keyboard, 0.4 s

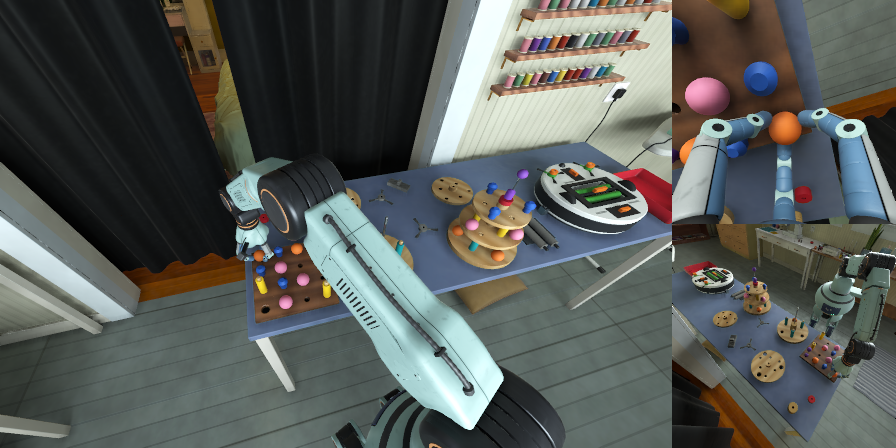R -245 709 509, 0 100 0, -82 0 57, 33, tips 0 -24 146, 22 13 146, -21 13 146. Base. Camera 745, 0 74 67, 100 0 0

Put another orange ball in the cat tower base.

> d19 r54 s2 q3 x15 index 0 -1 0
